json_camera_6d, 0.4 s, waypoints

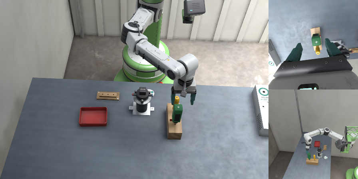R 227 56 1486, 1 72 69, -100 0 1, 80. Base. Camera 2344, 2 -62 -78
{"arm": {"position": [0.227, 0.056, 1.486], "rotation": [-0.005, 0.689, -0.724, -1.000, 0.004, 0.011], "gripper": 0.080}, "base": [0.000, 0.000, 0.000]}

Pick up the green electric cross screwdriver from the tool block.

{"arm": {"position": [0.224, 0.075, 1.514], "rotation": [-0.008, 0.782, -0.623, -1.000, -0.015, -0.006], "gripper": 0.076}, "base": [0.000, 0.000, 0.000]}
